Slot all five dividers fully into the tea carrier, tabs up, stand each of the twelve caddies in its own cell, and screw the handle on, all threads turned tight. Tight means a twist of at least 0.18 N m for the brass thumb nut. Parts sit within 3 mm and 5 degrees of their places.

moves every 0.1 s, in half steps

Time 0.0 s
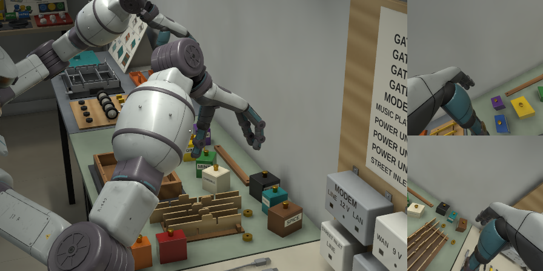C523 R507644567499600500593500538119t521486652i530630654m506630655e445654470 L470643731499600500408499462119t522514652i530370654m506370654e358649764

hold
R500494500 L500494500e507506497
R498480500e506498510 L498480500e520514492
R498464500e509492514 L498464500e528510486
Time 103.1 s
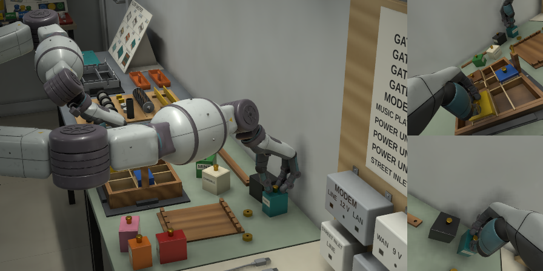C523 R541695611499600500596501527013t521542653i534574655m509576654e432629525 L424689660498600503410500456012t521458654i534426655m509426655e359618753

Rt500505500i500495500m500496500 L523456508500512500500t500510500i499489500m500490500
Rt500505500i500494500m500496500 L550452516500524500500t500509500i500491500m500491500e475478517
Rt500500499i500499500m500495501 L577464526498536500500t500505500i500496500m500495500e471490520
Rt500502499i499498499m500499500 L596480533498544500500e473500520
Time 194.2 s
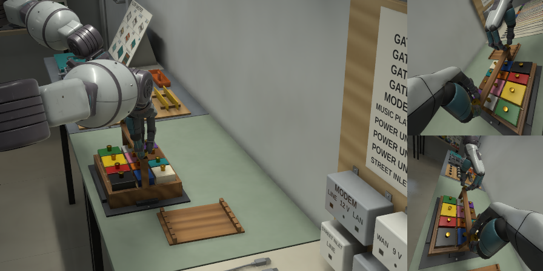C523 R452673626499600499521501598016t521540652i534576654m509576654e411595496 L429672688499600501404499529016t522459653i533424654m509423654e319601770

R498498500500558498500e485472494 L502498500496556499500
R498500502500556498500e499504496 L502498500498554500500e506558513
R498500502500556498500e509524497 L502498500500556500500e516576513
R498500502500560498500e516538500 L502500500498560502500t500491498i500505499m500505499
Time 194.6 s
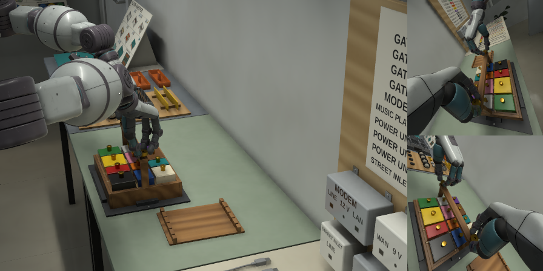C523 R452672626499600500564501577016t521540652i534576654m509576654e410594495 L430672688499600500429499570016t522460653i533424654m509423654e320612773

R498500502500564498500e527550512 L502500500498564502500
R498498502500572498500e536552528 L502498500500572502500
R500500502498580498500 L502500500500580502500t500493498i499503499m500504498
R500500502498590498500 L500500500500590502500t500495498i499502499m500503498
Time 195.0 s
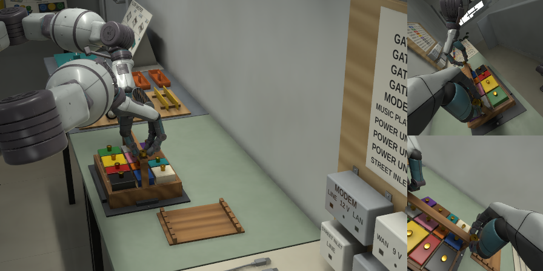C523 R452672626499600500595501530016t522540652i534576654m509576654e417602500 L430672688500600499478500598016t522460653i534424654m509424654e329619771

R499498504498598500500 L500500500500598502500t500497499i499501499m500501499e589524461
R501500504498604500500e543466618 L502500498502604502500m500502499
R502500502496608499500e535452629 L502500498504608503500t500495499i500503499m500503499
R502498502494608499500 L502500498504608503500t500491498i499505499m500505498e599490434
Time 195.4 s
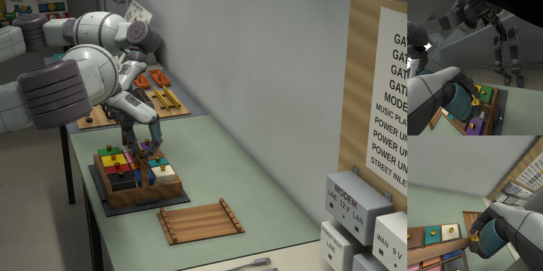C523 R452672626499600502589502454016t521540653i534576654m509576654e425595522 L430672688501600498553501585016t522460653i534424654m509423654e348623761

R502498502494608499500e520462620 L502500498504608503500e591484433
R502500502496600499500e508458606 L501500496506600503500e576484439
R502500502496588499500e497450590 L501500496506588503500e557456444
R502498502496568499500e496466566 L500500498506568501500t499493498i500504499e537436455
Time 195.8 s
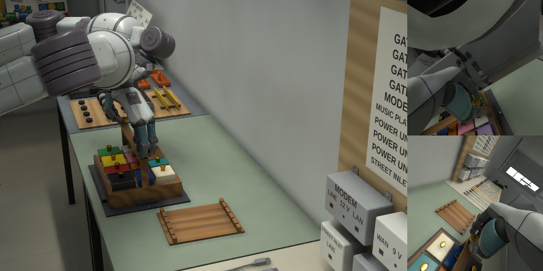C523 R452672627500600501538501408016t521540652i534576654m509576654e427586543 L431672688500600498595501530016t522460653i534424654m509424654e363618749

R500498500496546499500e495476544 L500500498504546501500i500503499m500503499e521442467
R500500500498524502500 L500500498504524501500t499494498
Re496490512
Rt502506499m500497499 L500500500504502501500t499495499i499502499
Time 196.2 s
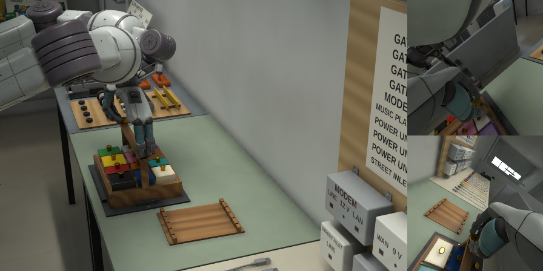C523 R452672627500600500523500403016t521540652i534576654m509576654e426583549 L431672688499600499599501515016t522460653i534424654m509424654e366611745

Rt502505499i499496499m500498499 Lt499496499m500502499
Le503494496
R502500500500502500500t500502500i500498500m500499500 L500500500500502500500t500498500i500501500m500501500e503486494
R500500500500504500500t500501500i501500500m500501500 L500500500500504500500t500500499i501500500m500501500e501482494
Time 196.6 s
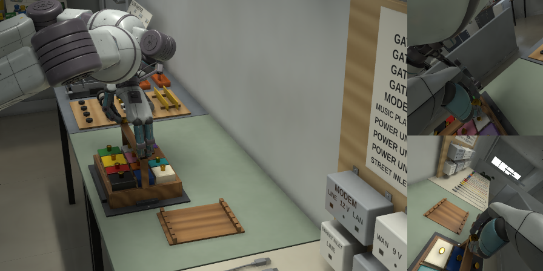C523 R452672627500600500523500403017t521539653i534576655m509577654e426583549 L431672688499600500599501514017t522461653i534423654m509423654e366609744

Rt500500499i500501500 Lt500501500m500499500e501482494
Rt500499500 L500500500i500499500e499478494
R502500500i499501500m500501500 Lt500501500m500498500
R500498500t500498500i500502500m500502500 L500498500t500502500i499498500m500498500
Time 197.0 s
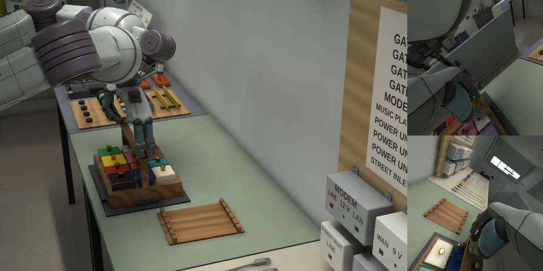C523 R452672626500600500522500402020t521538653i534578655m509578654e426583549 L431672688499600500599501513020t522462653i534422654m509422654e366605743

R500496500500490500500t500497500i500504500m500504500 L500496502500488500500t500504500i500496500m500496500
R500496500500474500500 L500496502500472500500t500503500i500497500
R500498500500450500500 L497498504500450500500m500498500e476500523
R498498500500428500500t500499500m500501500 L498498502500428500500i500499500
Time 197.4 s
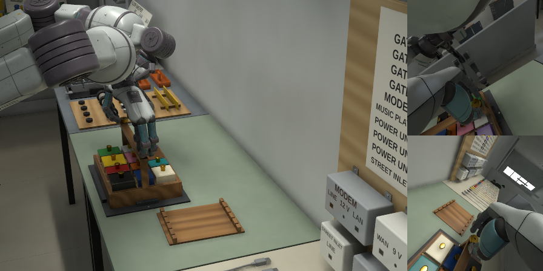C523 R452672627499600499548500412026t521535653i534581655m509581654e425582546 L431671689499600501592501540026t522465653i534419654m509419654e364606746

R496496499500412498500t500499500m500501500e483490435 L498496502498412500500t499501500m500499500
R496496499502404498500 L498496502498404500500
R498498500502400500500e490540389 L498496502498400498500e420504561
R498500498502398500500t500499500i500501500 L498498500498398498500e408496561
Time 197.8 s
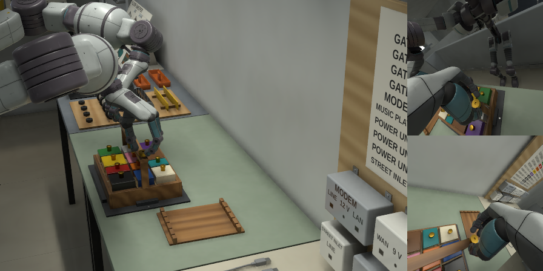C523 R452671627499600498594500466027t521535653i534582655m509582654e423584529 L430671689499600501542499591028t521466653i534419654m509418654e351606757

R501502496502400498500e480568374 L500500500496400497500e407488557
R501500496504402499500 L498500502496402497500i499499500
R501500496504406501500 L498498502496406497500e412476537
R500498498504410501500 L498496500496412497500
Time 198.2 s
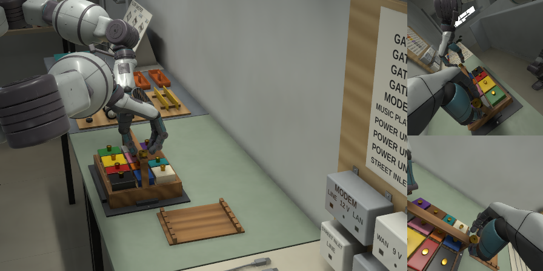C523 R452671626500600498593501537028t521534653i534582655m509582654e418597505 L430671689498600501471499596028t521466653i533418654m509418654e332602766

R500500498504418501500 L498498500498418498500e433452512
R503502496504424501500 L498500500499424496500
R502500498504432503500 L498498498499432496500e457432490
R502500498504438503500 L498498498498440498500
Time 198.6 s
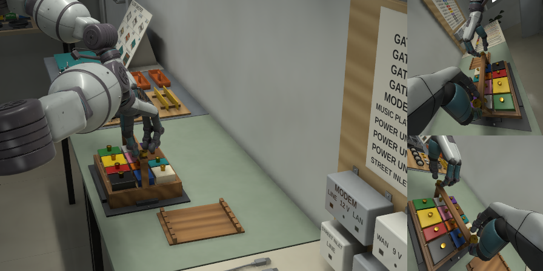C523 R452671626500600499560501580028t521534653i534582655m509582654e413604494 L430671688498600499425499566028t521466653i533418654m509418654e321590766

R504500501502442500500 L498498498500444498500
R504500501502446502500 L498500498502446498500e490440474
R502500500502448502500 L500500498502448498500e496472487
R502500500502446502500 L500502500502446500500e502496498
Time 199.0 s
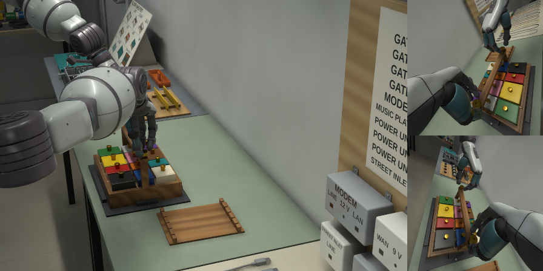C523 R452671626501600499523500597028t521534653i534582655m509582654e413609492 L429671688498600499405498531028t521466653i533418654m509418654e319579762

R502502500502442502500 L500502500500442500500e511518506
R502502500500436502500 L500500498500436498500e521534509
R502502500500428502500 L502500498502428498500e539546508
R502500502500418502500 L502500498504418499500e560554503
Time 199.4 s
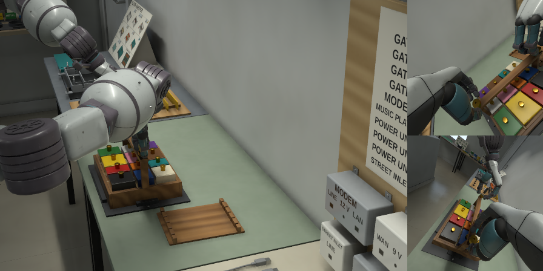C523 R452671626501600500472500596028t521534653i534582655m509582654e418615497 L429671688499600498402498481028t521466653i533418654m509418654e323585763

R504500503498410502500 L502500500502408498500e582562490
R504502503498402502500 L502502500502402500500e596534468
R502502502497400504500 L504502499502400500500
R502502502496400501500e545508604 L503500496504400503500e600474428
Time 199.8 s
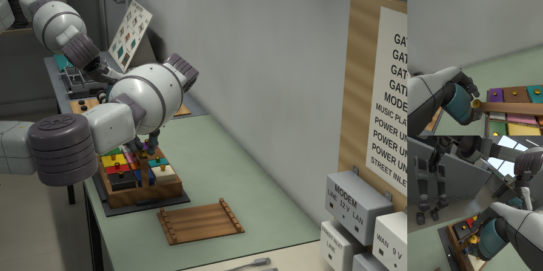C523 R452671626500600501420499561028t521534653i534582655m509582654e427620514 L430671688500600497433498426028t521466653i533418654m509418654e341593758

R500502502496398501500e537490607 L503500496504400503500e593462417
R499500504496400501500e529482601 L502500498506402503500e583468421
R499502504496412499500 L500500498504412503500
R499502504496426499500e514488567 L500502498504426503500e551482445
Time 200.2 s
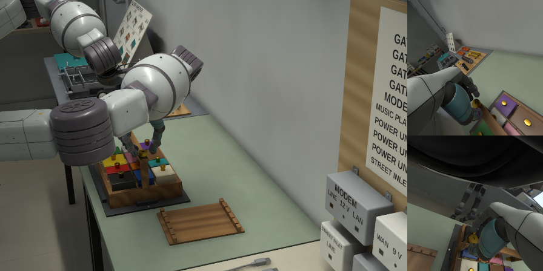C523 R453672626499600502401500486028t521534653i534583655m509582654e434619533 L430672688500600499505499400028t521466653i533418654m509418654e357588744

R500502502494448499500e507472550 L500502500504448503500e532466450
R498502500496468499500e501464533 L500500498502468502500
R496502499496484497500 L498500498502484502500
hold
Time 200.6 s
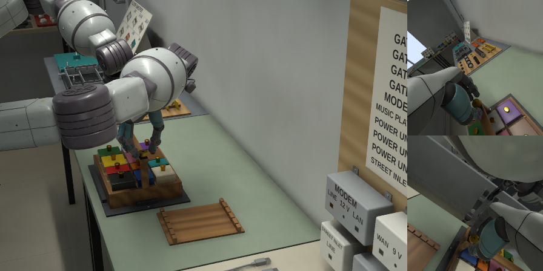C523 R452672626500600500406500465028t521534653i534583655m509582654e434613540 L430672688500600500526500403028t521466653i533418654m509418654e362584737

R500500500498500500500
R502500500
Rt500501500i500497500m500498500 Lt500498500i500501500m500501500
R500500500500504500500t500504500i500495500m500496500 L500502500500502500500t500496500i500504500m500504500
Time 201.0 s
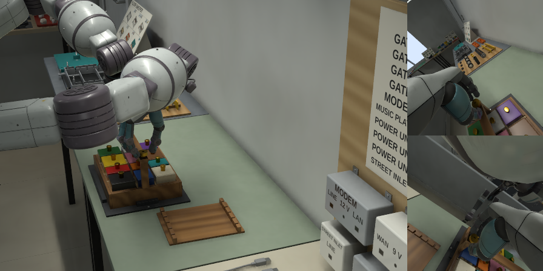C523 R453672626499600499406499466027t521534653i534581655m509581654e434613540 L430672688499600501526501403027t521465653i533418654m509418654e362584737

R500500498500506500500i500495500 L500502500500504500500
Rt500504500i500496500m500496500 L500502502t500496500i500504500m500504500
R500502500500504500500t500500501i500499500m500501500 L500502500500502500500t500499500i501500500m500499500
R500502500500504500500t501501500i499498500m500499500 L500502500500504500500t500496499i500501500m500501500
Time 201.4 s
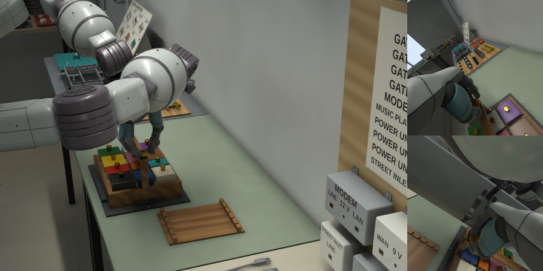C523 R452673626499600499405499469020t521537653i534577655m509578654e434614539 L430672688499600500523501403020t521462653i534422654m509421654e362584737

R500500500500506500500t501505499i499497499m500498499 L500500500500508500500t501492498i500503499m500502499
R500498500500516500500t501506498i499496499m500497499 L500498500500516500500t501491498i499504499m500504499
R500498500500532500500t500504499i500497499 L498498500500532500500
R500498498502558500500t501504499e489498454 L498498502498558500500t500491498i499504499m500504499e463492529
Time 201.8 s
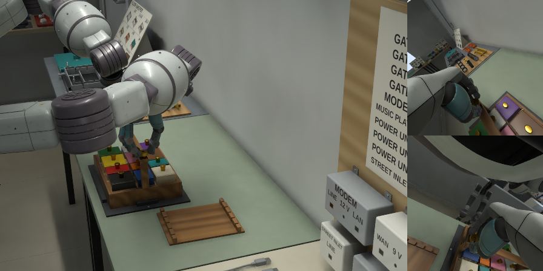C523 R453673626499600499401499487017t521539653i534576655m509577654e434614537 L430672688499600500504500400017t522460653i533423654m509422654e360584739

R500498498502584500500t501505499i499497499 L498498502498582500500i500504499m500505499
R498498498500600500500t501506498i499496498m500497499e473498409 L498498502500600498500e426504564
R498500500502606500500t501507498i499495498 L498500502498606498500t500491497
R498498500502608498500t502507498e457490393 L497498504498608498500t500490497e401528578
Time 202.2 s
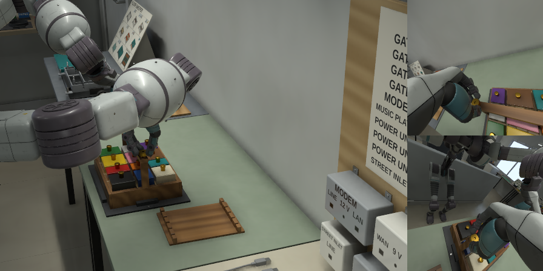C523 R452673626500600498419501558016t521540652i534576654m509577653e429614519 L430673688498600500436499423016t522460653i534424654m509423654e346585751

R498498500504606499500t502508498i499495499m499496499e449482393 L497498504498606498500
R498498500504600501500 L497498504498600498500
R498498500504594501500e451474422 L499498504496594499500e414548560
R500500500504586499500 L501498504496586499500
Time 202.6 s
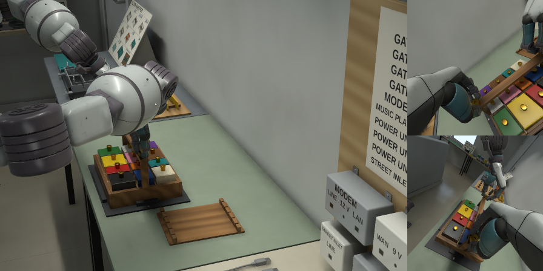C523 R452673626499600498471502596016t521539652i534575654m508576654e419609501 L430673688498600501402498479016t522460653i534424654m509423654e327593765

R498498500504578499500e460460454 L499498504496578497500e445536532
R498498500504570499500 L500500502496570499500
R498498500502564498500t501509498i499495499 L502498502496564499500
R498498500500560498500 L502498502496560499500
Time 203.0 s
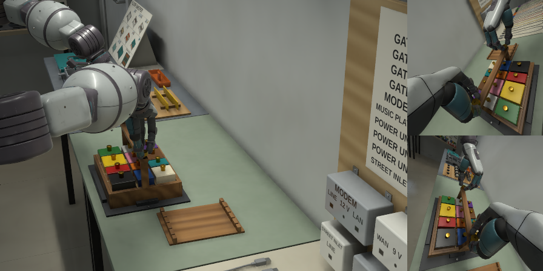C523 R452673626499600499530501595015t521540652i534575654m508576654e412600494 L429673688499600501407499538016t522459652i534424654m509423654e319600770

R498498502500558498500e491486495 L502498500496558499500e500560516
R498500502500558498500e503516494 L502498500498558500500e510576516
R500500502500562498500e514538500 L502498502498562502500
R500500500500568498500t502507499i499496499e521542509 L502498500498568502500
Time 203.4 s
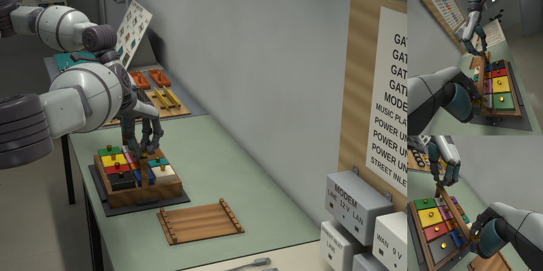C523 R452673626499600500569501572015t521540653i534575655m508576654e412601494 L430672688499600500434499575016t522459652i534424654m509423654e321612773

R500500500498574498500t502506499m501498499e530538527 L502500500498574502500
R500500502498580498500t502505499i499496499 L502498500498580502500
R502500502498588498500t501504499i499497499 L502500500500586502500
R502500502498596498500t501503499m500499500e542470595 L502500498500594502500e588526465
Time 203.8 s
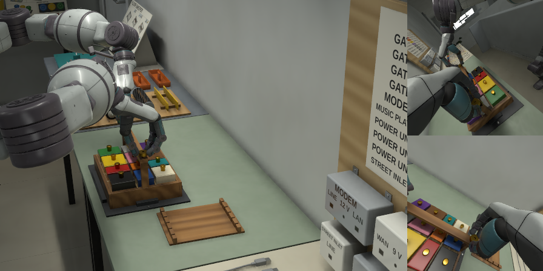C523 R452673626499600501598501518016t521539653i533575655m509576654e419605503 L430672689500600499490501600016t522459652i534424654m509423654e332620770

R500500502496602499500t501502499i500498499 L502498498502602502500t499492498m500506497
R500500502496606499500e538454625 L502498498502608502500e600508440
R502500502494608499500t501504499e531452628 L503500496501610504500e601492434
R500498502494610499500t502507499i499497499m500497499e519442628 L501498496504608503500e595482433
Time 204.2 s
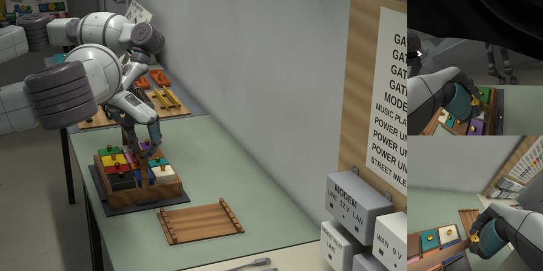C523 R452673626499600502582502442017t521539653i534575654m509576654e427597526 L430672689500600498565501576016t521460653i534424654m509423654e352622759

R500500502494604499500t502510498i499496499m500496499e505430618 L501498496504604503500e582484439
R502498502494592499500i499495499e495436600 L501498496504592503500e561464442
R502498502496574501500e491452575 L501498496504574503500e543440454
R500498500498552502500t502507498i499496499m500497498 L499498496504552501500e526440463
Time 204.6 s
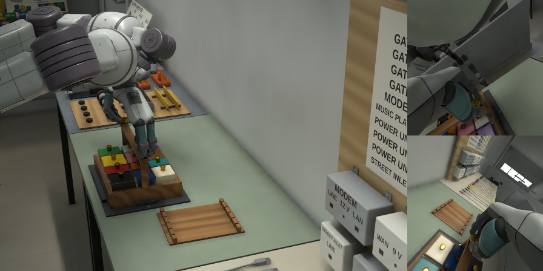C523 R452673627500600500532501405016t521540653i534575655m509576655e426585546 L431672688499600498597501524016t522460653i534424654m509424654e364615748

R500500500498530500500t502505499i499497499 L498498498504530501500e514454476
R500500500498512500500t502502499i499498499m500498499 L498498500504512501500
Rt502502500m500499500
hold
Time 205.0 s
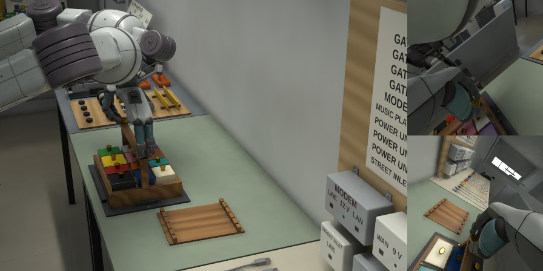C523 R452673626500600500524500403017t521539653i533575654m509577654e427584548 L431672688499600500599501515016t522460653i534424654m509424654e366609745

Rt501505499m500498499
R500500502500502500500t501503499i500498499m500499499 L500498500500502500500t500494499i500501500m500502500
Rt500500499i500499500m500499500 L500498500500504500500t500499500i500501500m500501500e501490496
R500498500500502500500t500499500i500501500m500501500 Lt500501500i500499500m500499500e501478492
R500498500500502500500t500498500 L498498500500502500500
